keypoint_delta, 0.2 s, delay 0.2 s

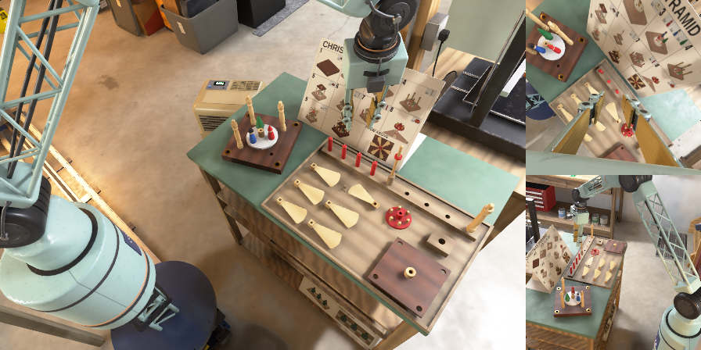R 178 658 629, -1 99 11, 100 1 0, 44. Base. Camera 903, -11 81 58, 99 13 0

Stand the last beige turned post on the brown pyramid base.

R577492427505500508505498505 B500500500
